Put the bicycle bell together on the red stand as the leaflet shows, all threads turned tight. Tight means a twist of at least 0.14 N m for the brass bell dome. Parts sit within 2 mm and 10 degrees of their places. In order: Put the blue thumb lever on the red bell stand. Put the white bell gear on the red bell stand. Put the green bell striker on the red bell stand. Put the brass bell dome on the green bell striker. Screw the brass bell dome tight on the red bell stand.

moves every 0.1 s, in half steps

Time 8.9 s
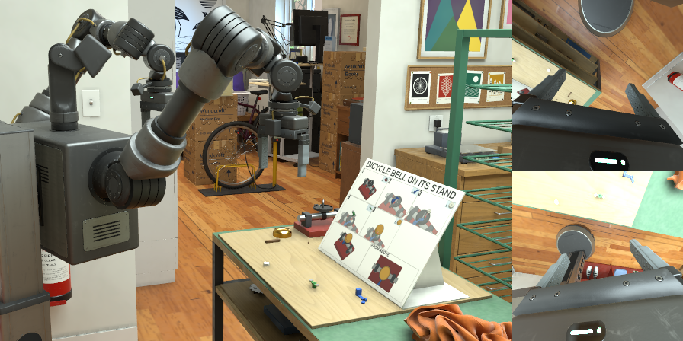C513 R515578588500600500571500429110e486504530 L437572648500600500429500571110e385501688

hold
R500494500 L500494500
R500480500e500482500 L500480500e500482500
R500464500e500464500 L498464499e500464500
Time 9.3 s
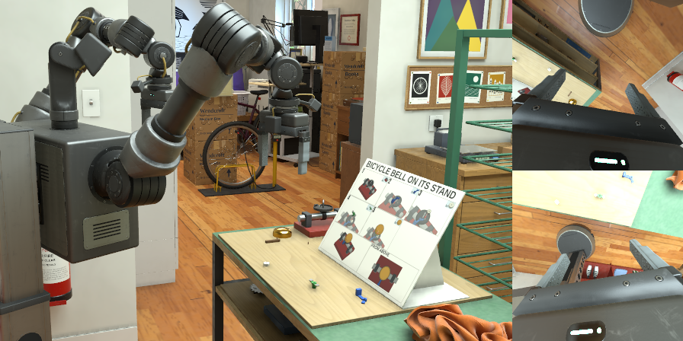C513 R516575588500600500571500429110e486503530 L437569648500600500429500570110e385500688

R498450499e498452501 L498450499e498452499
R498446499e495452503 L498448499e495452495
R498450499e498454501 L500452500e497454497
R500454500e500454500 L500454500e500454500
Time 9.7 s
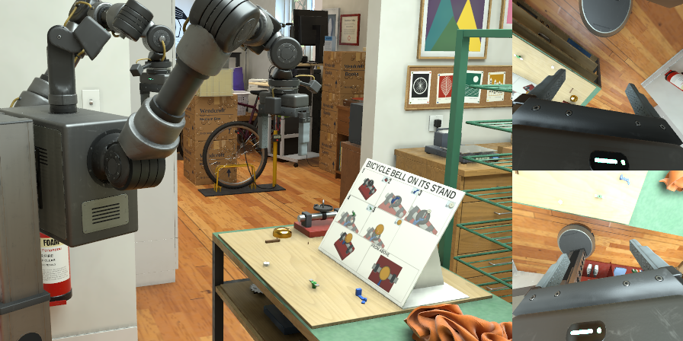C513 R515566588500600500571500429110e485493530 L436560648500600500429500571110e384490687

R500462500e504458499 L500460500e503458505
R502474501e507466498 L500474500e506466508
hold
hold
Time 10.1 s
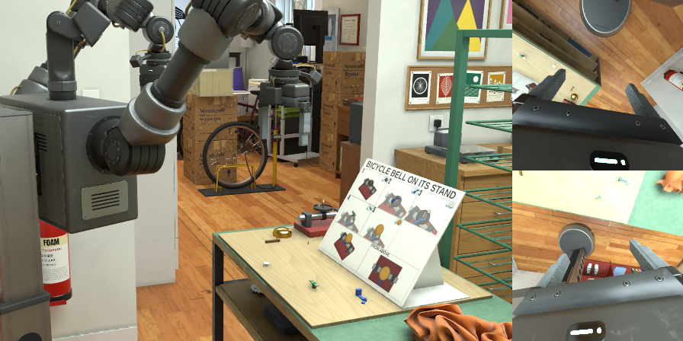C513 R515561588500600500571500429110e486487530 L436555648500600500429500571110e385483689

hold
hold
hold
hold
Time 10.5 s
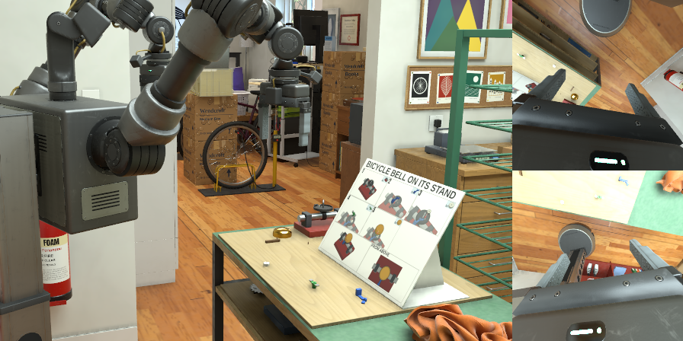C513 R515561588500600500571500429110e486487530 L436554648500600500429500571110e385484688

B501500495
B503500487
R500500500 B505500476
B508500466
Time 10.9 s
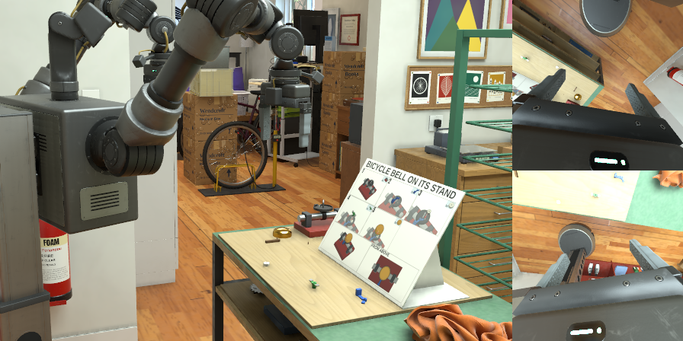C513 R516560582500600500567500426110e485487527 L440554647500600500433500574110e390484689

R501500496 L502500499 B510500456
B512499448
B513499441
L501498498 B515499435
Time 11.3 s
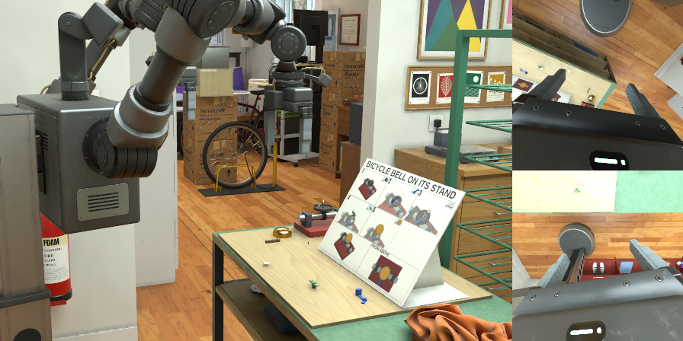C513 R516560563500600500554500416110e477487514 L452554639500600500446500584110e408484689

B516499430
B517499425
R499500498 B518499422
R499500498 B518499420
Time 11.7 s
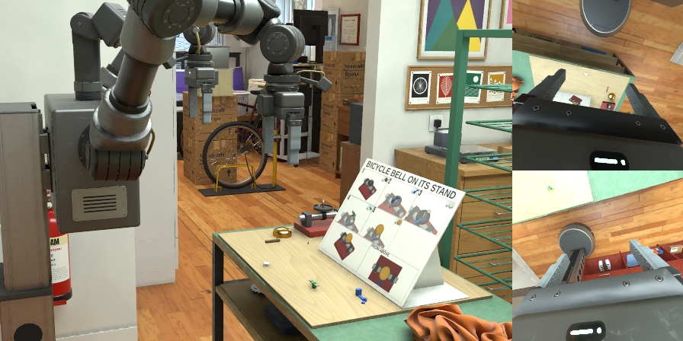C513 R511560537500600500533500406110e462487499 L467554626500600500466500594110e434484685

B518498419
B518499421
B517499425
B516499428
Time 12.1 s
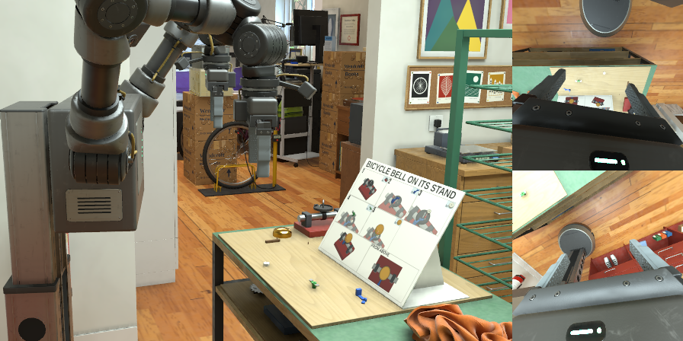C513 R500561512500600500510500401110e443487487 L477554609500600500490500599110e460484674

B515499433
B514499441
R499500502 B512499447
B510499457
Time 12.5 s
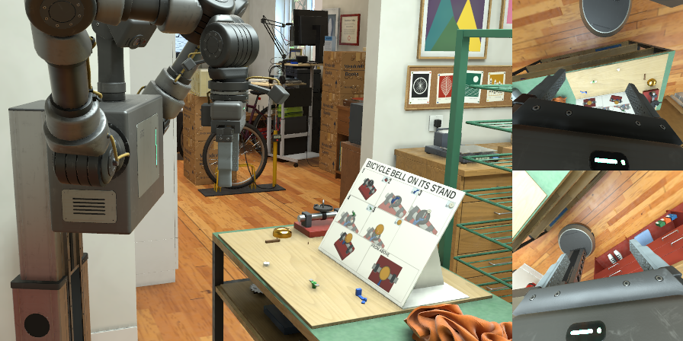C513 R488561495500600500493500400110e426487480 L483554595500600500507500600110e478484661

B508499466
L499500504 B506499476
R501498504 B503500485
hold
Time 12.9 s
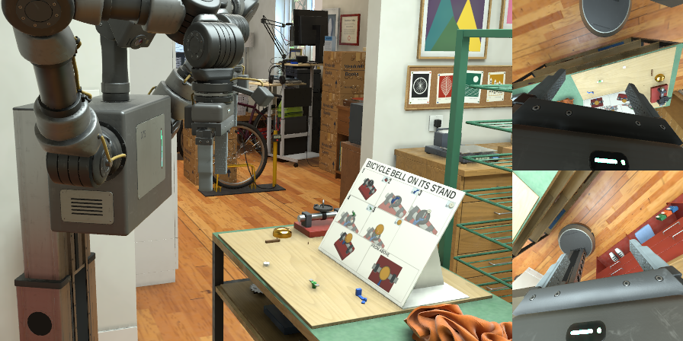C513 R483561490500600500486500401110e419487479 L484554590500600500514500599110e485484655

hold
hold
hold
hold
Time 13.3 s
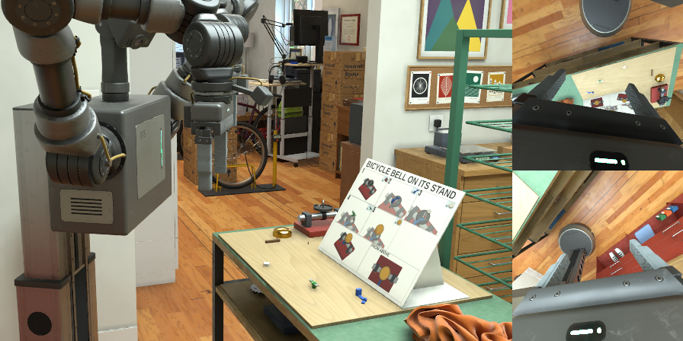C513 R483561490500600500486500401110e419487479 L484554590500600500514500599110e485484655

L508504500500490500460e496496501
L521508500500478500460e493496502
L539516501500458500460e498498501
L556526501500438500460e509506496
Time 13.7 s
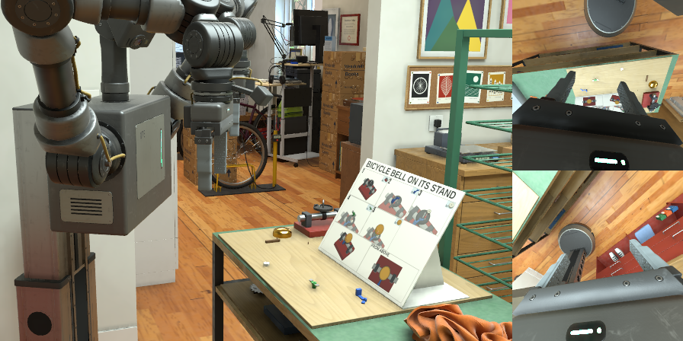C513 R483560490500600500486500401110e419487479 L490557590500600500492500600070e484483655

L571532499500420500460e527520493
L582536498500410500463e537528487
L585538499500406500500e531526486
L587538500501406498500e531528486
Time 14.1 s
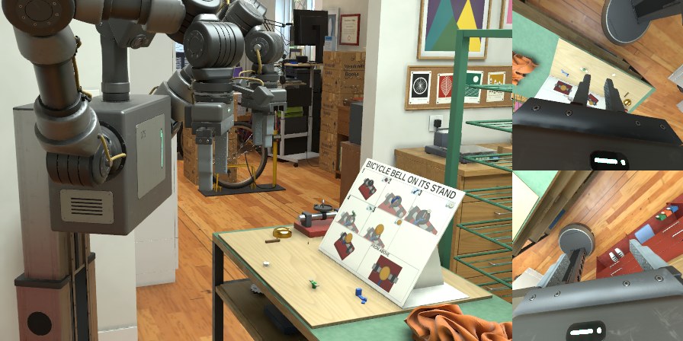C513 R483561490500600500486500401110e419487479 L506564590499600500434499575026e490488653

L584538499501406498500e536534483
L585538499501404498500e531530480
L585538499501404498500e529532479
L585538499501406498500e525532476
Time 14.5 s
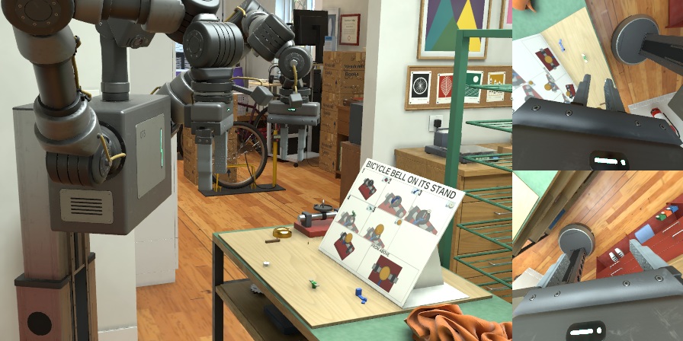C513 R483561490500600500486500401110e419487479 L523572589499600500402499517026e497494648

L585538499499406498500e526536474
L585538499499404498500e529542471
L585538499501404498500e531548465
L585538499501406498500e526546458
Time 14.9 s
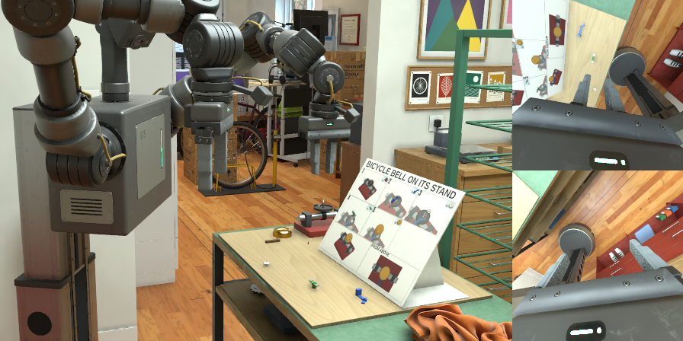C513 R483560490500600500486500401110e419487479 L539579589499600500409500459026e503503642

L586540497501406498500e524554453
L584542499501406498500e522560450
L577554499500406500500e524568451
L567570498501412498500e526578458
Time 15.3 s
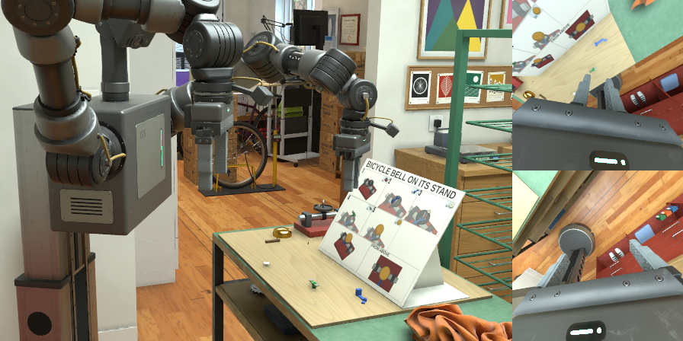C513 R483561490500600500486500401110e419487479 L557590589499600500461500408026e507515631

L548592499501428498500
L528606497501442498500
L513614499498454499500
L504614501498462499500
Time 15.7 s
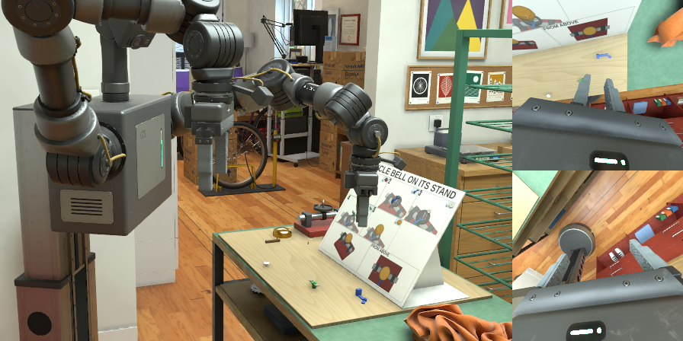C513 R483561490500600500486500401110e419487479 L563612589499600500500500400026e514532629

L500614500501466498500
L498614499501466498500
L499604498500470500500
L500590500500474500500
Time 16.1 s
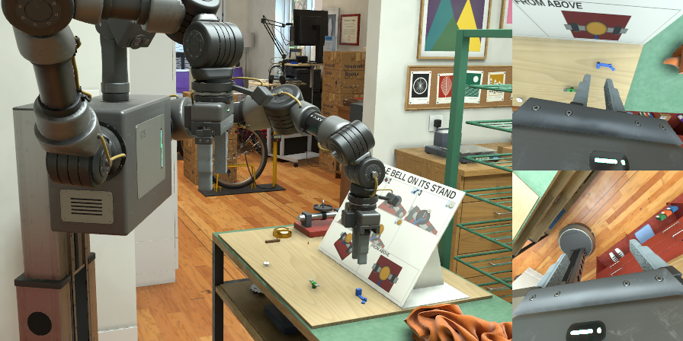C513 R483561490500600500486500401110e419487479 L563634589499600500523500403026e519547631

L500566500500480500500
L500540500499488498500
L500518500499494498500
hold
